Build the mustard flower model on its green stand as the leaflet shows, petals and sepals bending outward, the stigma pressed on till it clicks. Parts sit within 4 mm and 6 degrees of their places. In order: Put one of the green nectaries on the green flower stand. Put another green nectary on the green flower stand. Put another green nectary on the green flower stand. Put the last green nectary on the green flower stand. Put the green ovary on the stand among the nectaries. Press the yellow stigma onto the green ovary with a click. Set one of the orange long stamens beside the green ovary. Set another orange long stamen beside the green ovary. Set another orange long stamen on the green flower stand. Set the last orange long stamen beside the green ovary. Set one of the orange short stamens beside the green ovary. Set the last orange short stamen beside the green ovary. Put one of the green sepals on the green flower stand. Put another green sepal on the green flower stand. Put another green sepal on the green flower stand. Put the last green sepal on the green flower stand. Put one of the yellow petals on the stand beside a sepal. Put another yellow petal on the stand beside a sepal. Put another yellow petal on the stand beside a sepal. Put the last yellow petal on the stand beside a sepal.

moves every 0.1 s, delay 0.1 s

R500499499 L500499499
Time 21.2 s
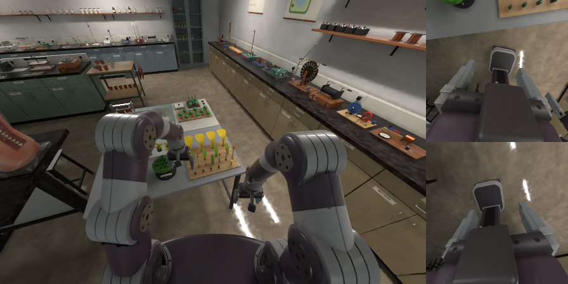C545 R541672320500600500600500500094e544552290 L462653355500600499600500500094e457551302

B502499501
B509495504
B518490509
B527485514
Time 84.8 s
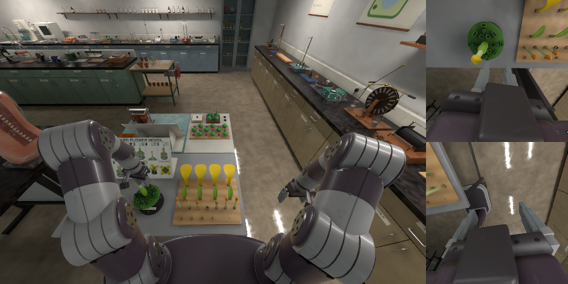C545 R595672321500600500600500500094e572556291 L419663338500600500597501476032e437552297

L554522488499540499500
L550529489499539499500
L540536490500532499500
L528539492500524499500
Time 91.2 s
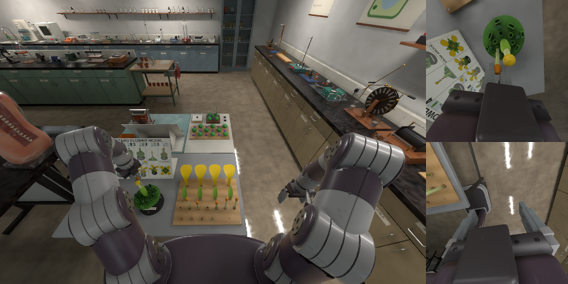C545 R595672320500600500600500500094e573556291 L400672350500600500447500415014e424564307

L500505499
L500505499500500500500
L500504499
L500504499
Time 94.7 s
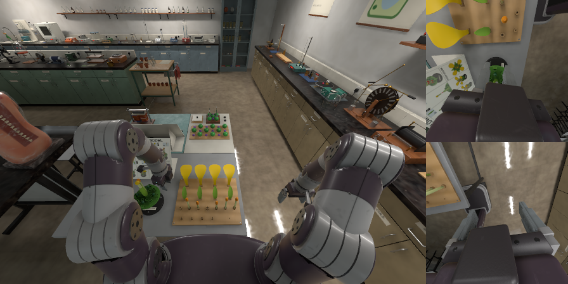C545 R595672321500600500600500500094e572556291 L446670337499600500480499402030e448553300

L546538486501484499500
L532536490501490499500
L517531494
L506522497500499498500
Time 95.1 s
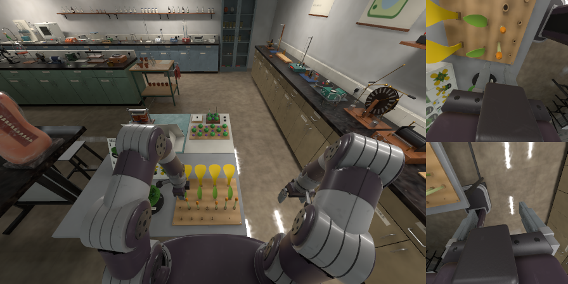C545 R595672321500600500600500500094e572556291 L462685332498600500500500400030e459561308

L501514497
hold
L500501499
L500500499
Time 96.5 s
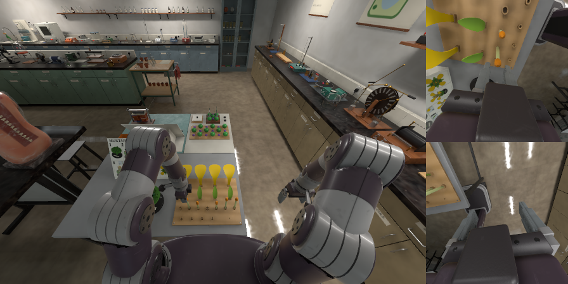C545 R595672320500600500600500500094e572556291 L463691332500600500500500400030e460566312

hold
L499510498
L498520498
L498518498
L499510500501500500500
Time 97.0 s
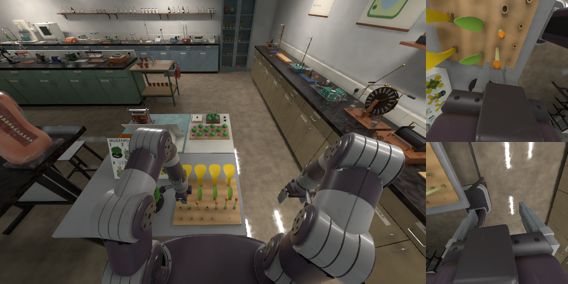C545 R595672321500600500600500500094e572556291 L463695332500600499500499400030e460570315

L499504499
hold
hold
L500500499500500500481
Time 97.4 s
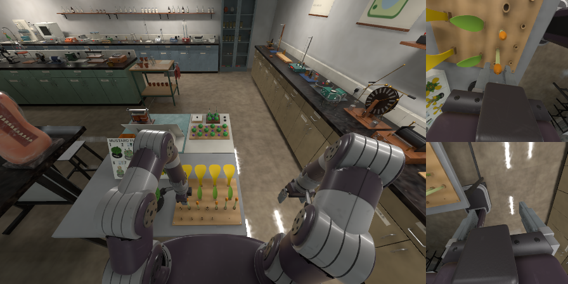C545 R595672320500600500600500500094e572556291 L463698332500600500500500400030e460573316

L500500499
hold
hold
hold
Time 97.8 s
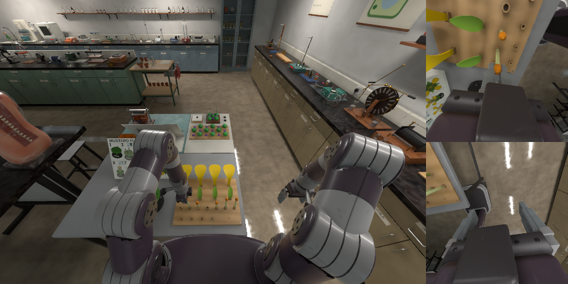C545 R595672320500600500600500500094e572556291 L463698332500600500500500400015e461573316

hold
L499497499500500500490
L499494499
L500491499
L500487499
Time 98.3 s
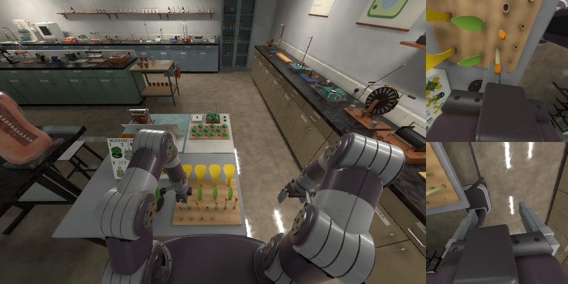C545 R595672320500600500600500500094e572556291 L463697332500600500500500400014e461572315

L499477499
L496466499500499500500
L487456496500495500500
L476451494500491500500
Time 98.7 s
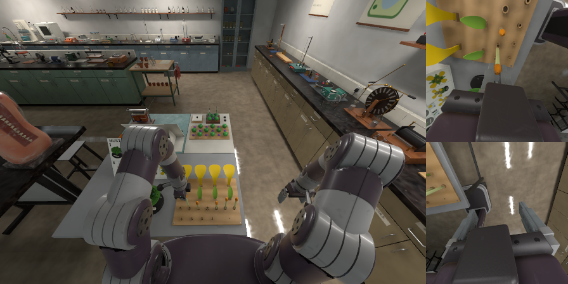C545 R595672320500600500600500500094e572556291 L462685331500600500502500400014e459564309

L463455492499488500500
L452463492499486500500
L444473492499485501500
L440481491499484501500
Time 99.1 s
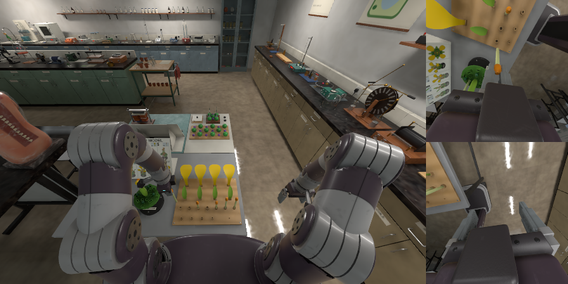C545 R595672321500600500600500500094e572557292 L446668329501600501520501402014e450551295

L438487492499483501500
L437492494499484502500
L436498497499486502500
L438503500499487502500
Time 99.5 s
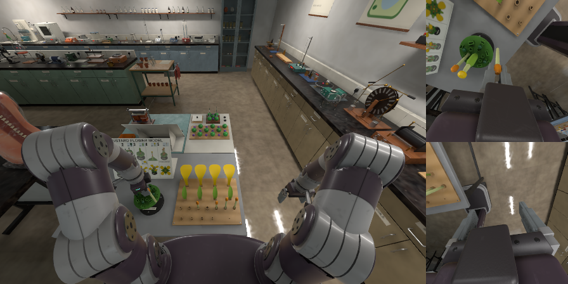C545 R595672321500600500600500500094e573557291 L420663327501600500542500409014e438548290

L448507506500490501500
L461510512500494501500
L478512516
L492512515
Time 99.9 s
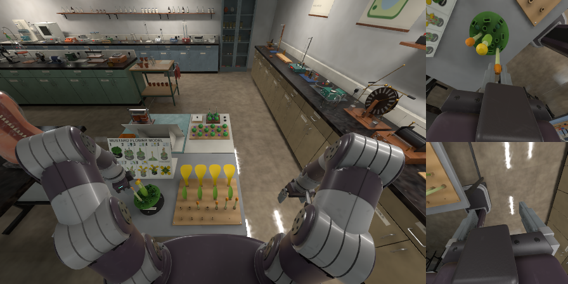C545 R595672321500600500600500500094e573556291 L400666331501600499553499415014e427554294

L500511510
L501508503
L500504499
hold
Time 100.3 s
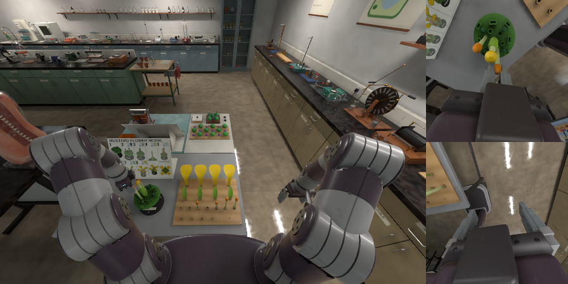C545 R595672320500600500600500500094e573556291 L400671334500600499553499415014e424558299

hold
hold
hold
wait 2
L501499498
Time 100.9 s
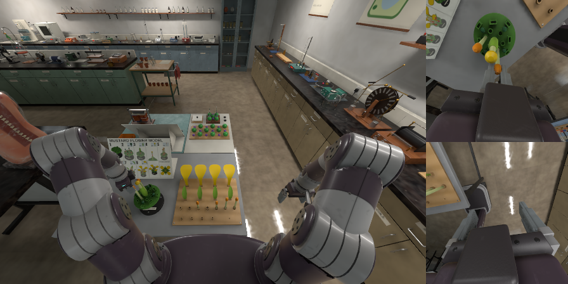C545 R595672321500600500600500500094e573556291 L400671334500600500553500415014e424559299

hold
hold
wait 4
L500500499
L500501499
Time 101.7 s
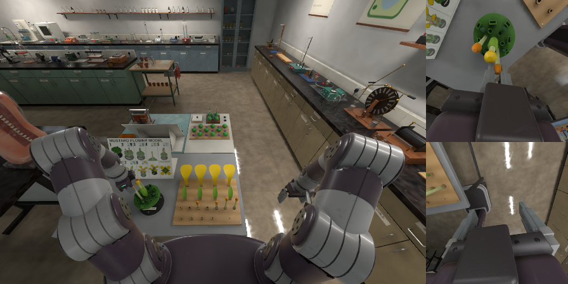C545 R595672321500600500600500500094e573556291 L400671334500600500553500415014e424559299

L500502499
L500503499
L501505498
L501505498
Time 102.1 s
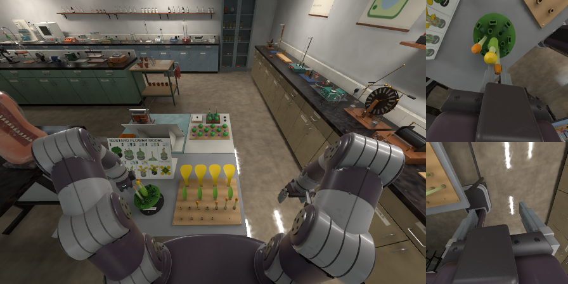C545 R595672321500600500600500500094e573556291 L400672334500600500553500415014e424559299

L500505499
L500505499
L500505499
L500504499
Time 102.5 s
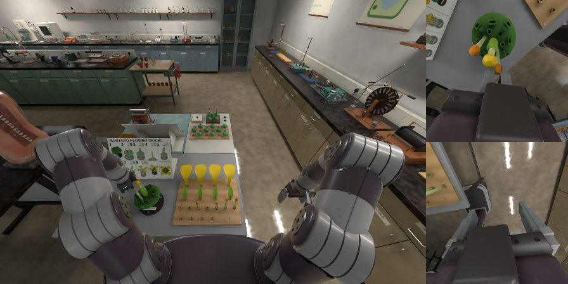C545 R595672321500600500600500500094e573556291 L400675334500600500553499415014e423561301

L500503499
hold
hold
L500500499500499500510
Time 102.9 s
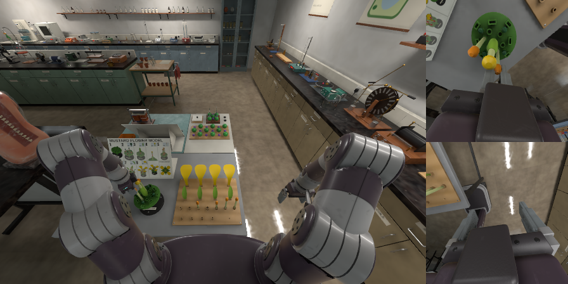C545 R595672321500600500600500500094e573556291 L400676334500600500553500415014e422562301

L500500499500499500507
hold
hold
hold
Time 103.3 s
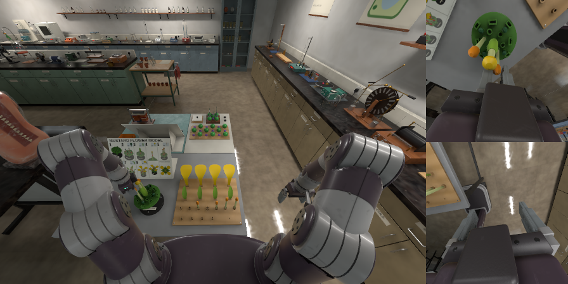C545 R595672321500600500600500500094e573557291 L400677334500600499553499415021e422562301

hold
hold
hold
hold
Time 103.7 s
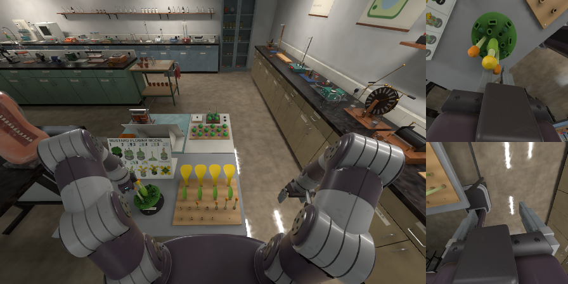C545 R595672321500600500600500500094e573556291 L400677334500600499553499415021e422562301

hold
hold
hold
hold
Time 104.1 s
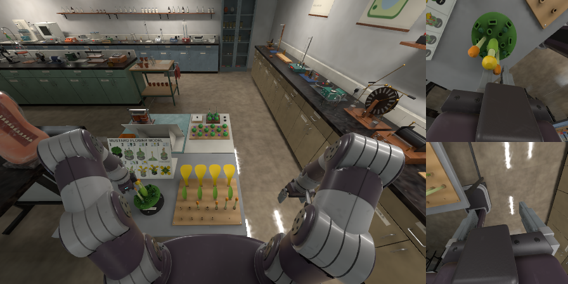C545 R595672321500600500600500500094e573556291 L400677334500600499553499415021e422562301

hold
L500487499
L501473499
L507460498
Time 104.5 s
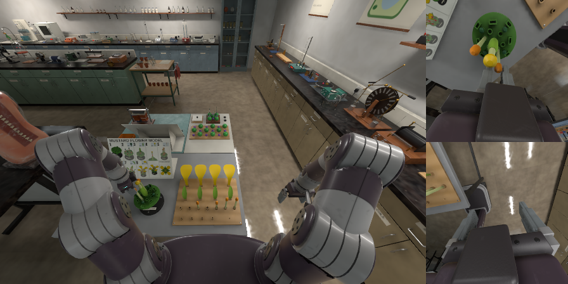C545 R595672320500600500600500500094e573557291 L400673334500600500553500415021e423561300

L515455498
L528458498
L543468498
L555479498
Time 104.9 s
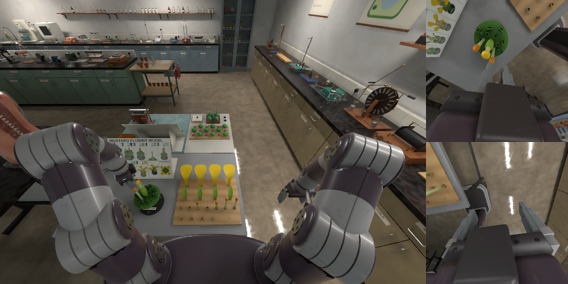C545 R595672321500600500600500500094e573557291 L411654334499600500553500415021e435548290

L563489498500498499503
L566498498500493499500
L566504497500488499505
L566509497500484499500
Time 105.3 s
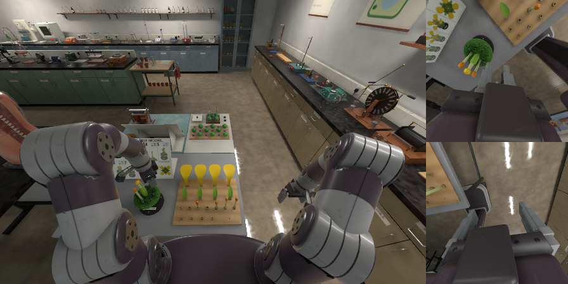C545 R595672321500600500600500500094e572556291 L438653333498600500561501421026e448545286

L565512497500480498503
L565514497500478498500
L565517497500477498500
L564519497500476498500
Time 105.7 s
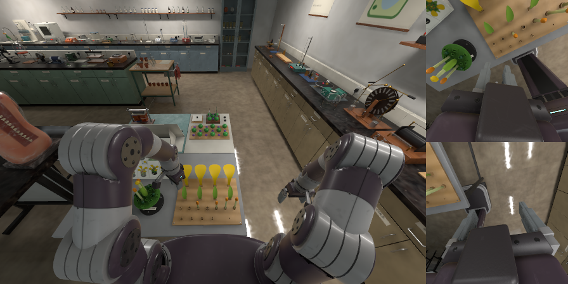C545 R595672321500600500600500500094e572556291 L466659332498600500583502444029e459547290

L563521497500476498500
L563523497501476498500
L562525497501477498503
L561527497501479497500
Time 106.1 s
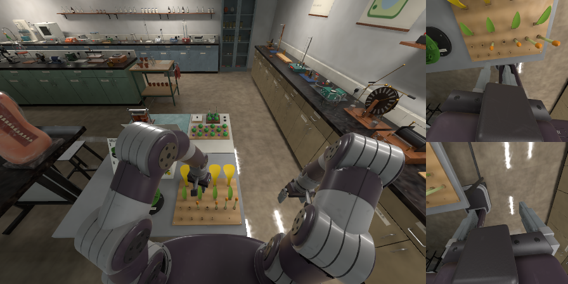C545 R595672321500600500600500500094e572556291 L489667332497600500596502472029e470552295

L559529497500481497500
L555531497500485498500
L548532498500489498500
L533530498500494498500
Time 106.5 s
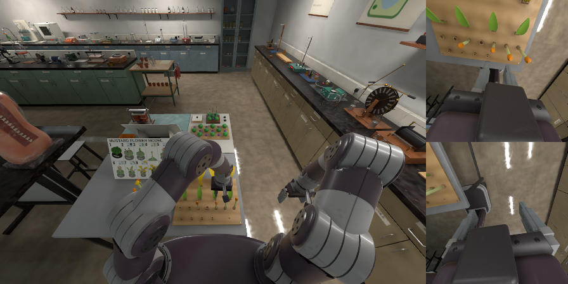C545 R595673321500600500600500500094e572556291 L515682331498600499600502498032e490567301

L517526498
L506519498
L501512499
L500506499501500499500
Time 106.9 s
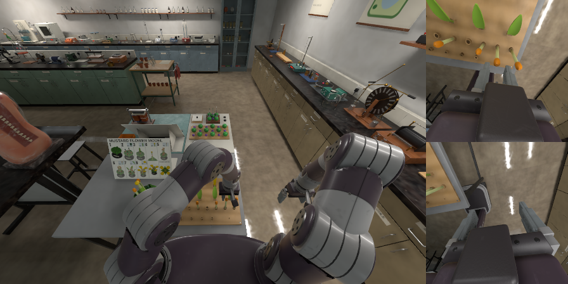C545 R594672320500600500600500500094e572556291 L520690330499600499600501500032e495573303

hold
hold
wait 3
L498499499
hold
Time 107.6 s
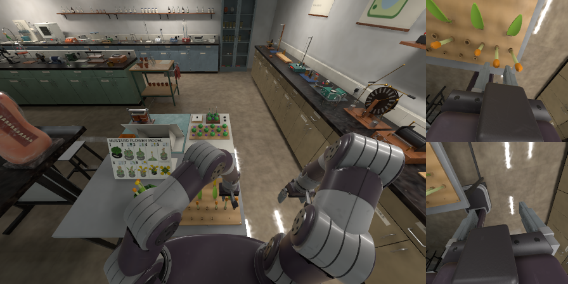C545 R595672321500600500600500500094e572556291 L520691330500600500600500500032e495574304

hold
hold
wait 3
L498510498
L498520498
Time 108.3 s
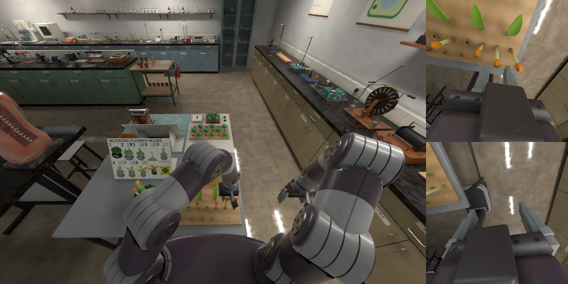C545 R595672321500600500600500500094e572556291 L520691331500600500600500500032e495574304

L498518498
L499510499
L499504499
hold
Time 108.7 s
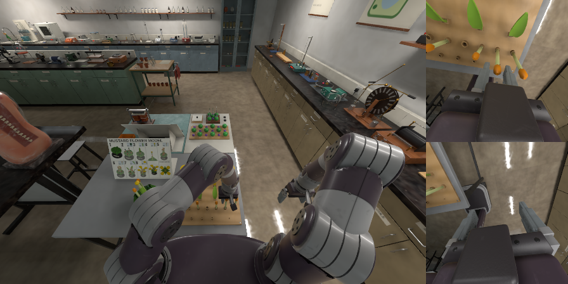C545 R595672320500600500600500500094e572556291 L519698330500600500600500500032e497579306

hold
L499499499500500500479
hold
hold
hold
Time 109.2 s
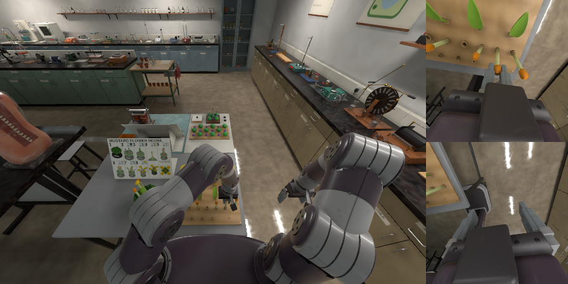C545 R595672321500600500600500500094e572556291 L519698330499600500600501500015e497579306

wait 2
L499497499500500500490
L499495499
L499491499
L499486499
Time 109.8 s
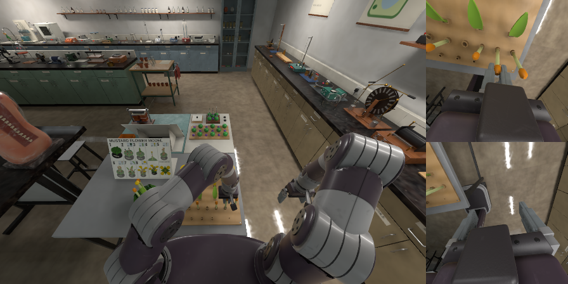C545 R595672320500600500600500500094e572556291 L519697330499600500600501500014e496578305

L499476499
L496465499500499500500
L488453499500495500500
L478447499500491500500
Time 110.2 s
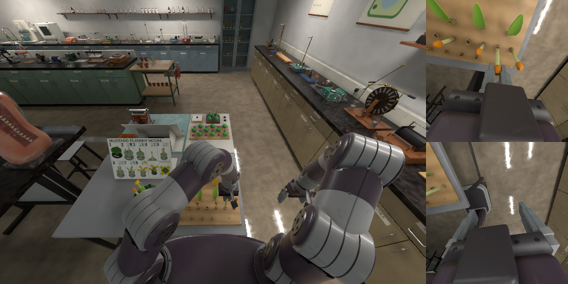C545 R594673320500600500600500500094e572556291 L519688330500600500600500501014e494571303

L465450500500488500500
L454457501499486501500
L445467501499484501500
L441475501499483501500
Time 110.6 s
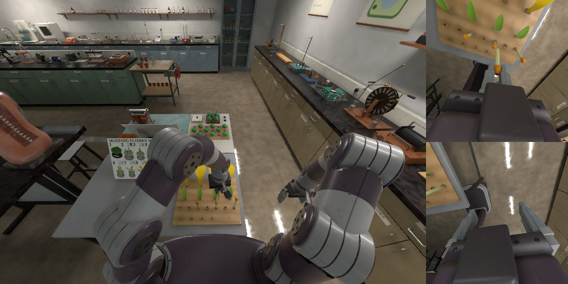C545 R595672321500600500600500500094e572557291 L503665331501600500598499520014e475553294

L438482501500482501500
L436487501500481502500
L435492500499480502500
L435496500499480501500
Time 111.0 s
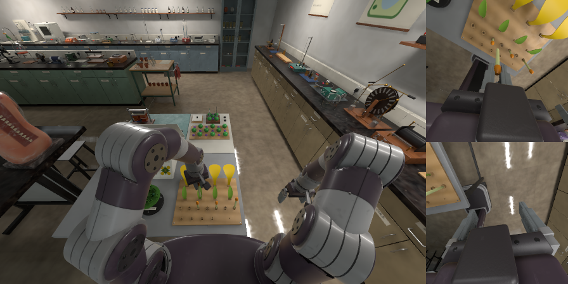C545 R595672321500600500600500500094e572557291 L481659332501600500591499542014e464548290

L435499501500481501500
L435501501500481502500
L435504501500482502500
L435506501500483502500
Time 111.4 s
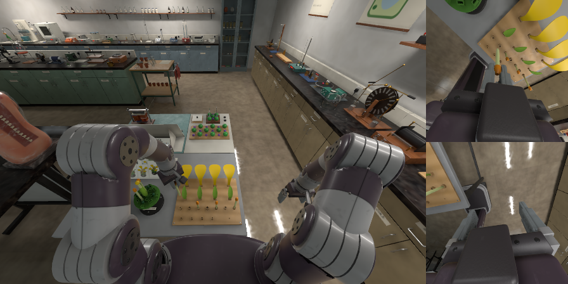C545 R595672321500600500600500500094e573557291 L454658333502600500575499566014e453547289

L435508501500485502500
L436510500500487502500
L439513500500490502500
L445514500500493501500
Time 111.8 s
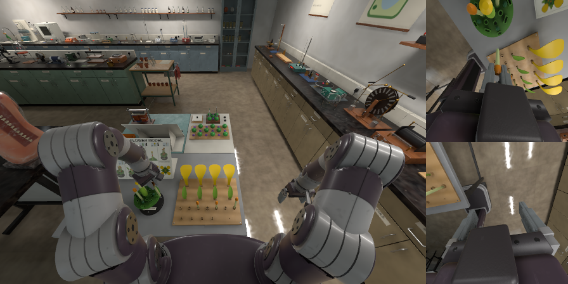C545 R595672321500600500600500500094e573557291 L427661334502600500558499581014e440550293

L459515500500496501500
L474516499
L488514499
L496509499
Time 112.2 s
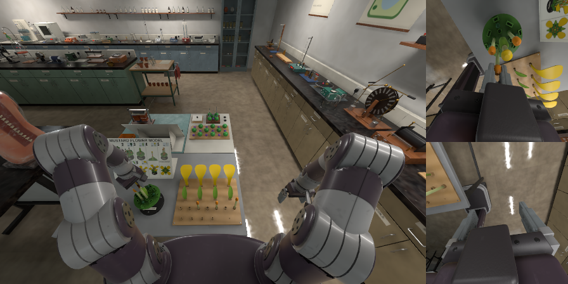C545 R595672321500600500600500500094e573556291 L409669334501600500553500585014e429557298

L500504499
hold
hold
L500500499
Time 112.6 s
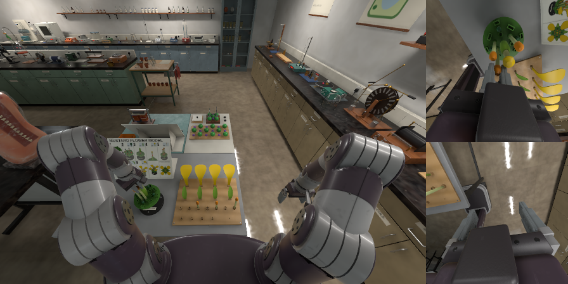C545 R595672321500600500600500500094e573556291 L408671334501600500553500585014e429557299

hold
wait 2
L501499498
hold
hold
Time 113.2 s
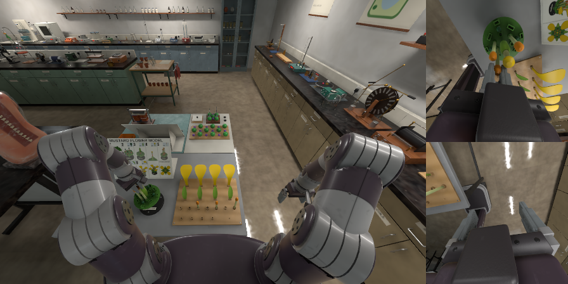C545 R595672321500600500600500500094e573556291 L408671334501600500553500585014e429557299

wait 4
L501500499
L501501499500500501500
L501503498
L500504498
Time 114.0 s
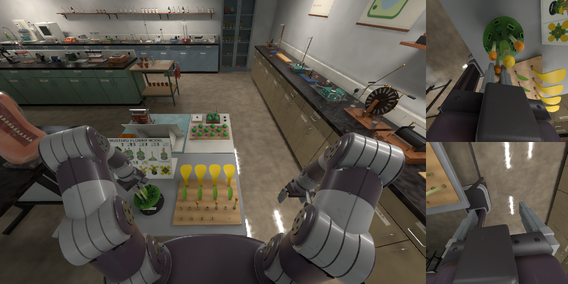C545 R595672321500600500600500500094e573556291 L409671334500600500553500585014e429557299

L500504499
L500504499
L500505499
L500505499
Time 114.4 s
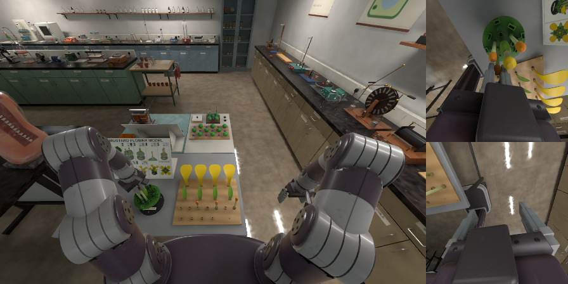C545 R595672321500600500600500500094e573556291 L409674334500600500553500585014e429559300

L500505499
L500505499
L500503499
hold
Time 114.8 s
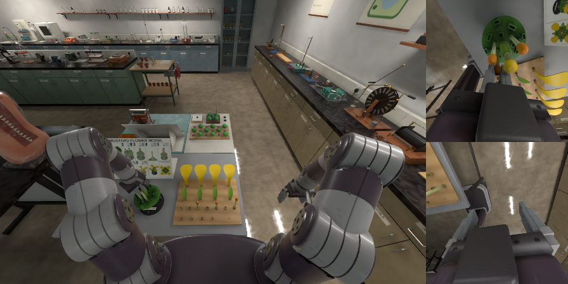C545 R595672321500600500600500500094e573556291 L409676334500600499553501585014e428560301

hold
L500500499500500500510
L500500499500500500507
hold
hold
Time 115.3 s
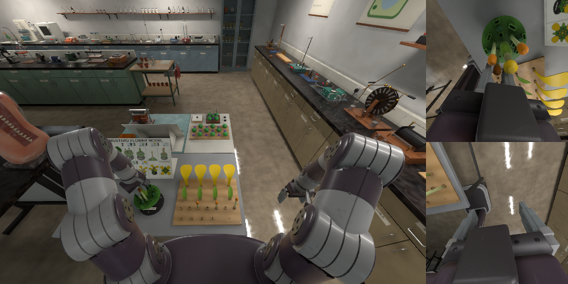C545 R595672321500600500600500500094e573556291 L409677334500600499553501585021e428561301

hold
hold
hold
hold
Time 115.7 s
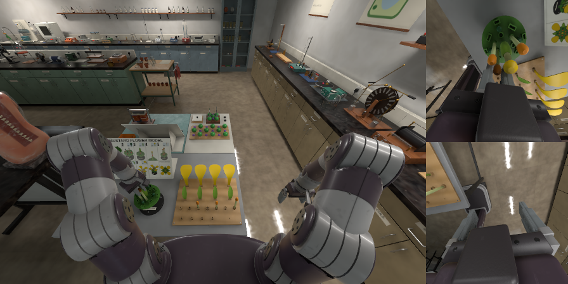C545 R595672321500600500600500500094e573556291 L409677334500600499553501585021e428560301

hold
L500488499
L501477498
L509477498
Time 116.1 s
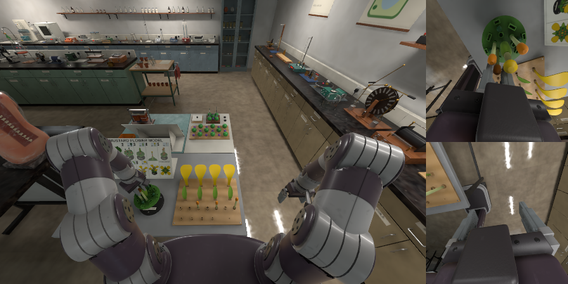C545 R595672320500600500600500500094e573557291 L409675334500600500553501585021e428559300

L519483498
L536490499500499500500
L551496499500498500500
L561500499500497500500e530492502
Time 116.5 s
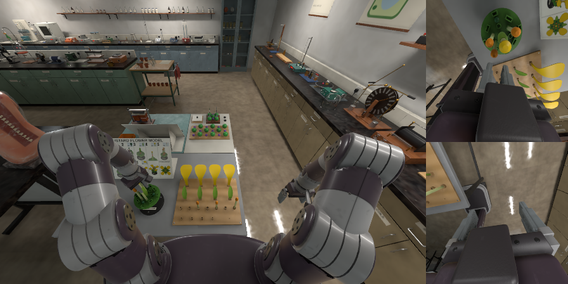C545 R595672321500600500600500500094e573557291 L417667334499600500552501585021e435554297

L565502498500496499500
L565503498500495498500
L565505497500495498505
L565505498501495498500
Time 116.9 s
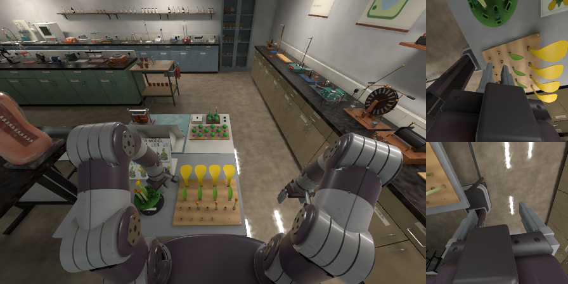C545 R595674321500600500600500500094e573557292 L444669334498600500547501588021e448552297

L565506498501494498507
L565506497500494498500
L565507497500494498500
L565508498500494498500
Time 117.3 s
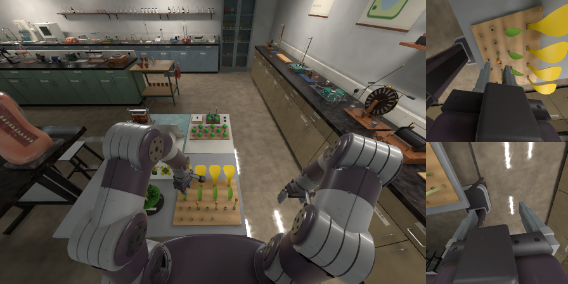C545 R595673321500600500600500500094e573557292 L471672333498600500540501592030e463554299

L565509498500495498500
L565510498500495498500
L564511498500495498503
L564513498500496498500
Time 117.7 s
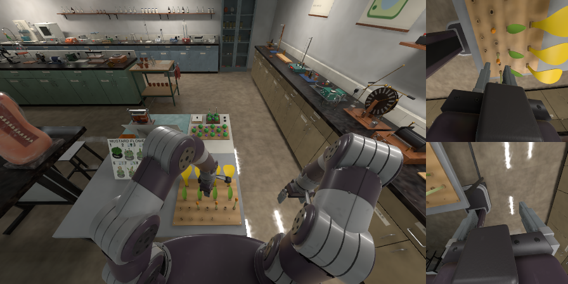C545 R595673321500600500600500500094e573557292 L499676332498600500532501595030e479560300

L563515498500496498500
L559517498500497498500
L551520498500498498500
L534522498
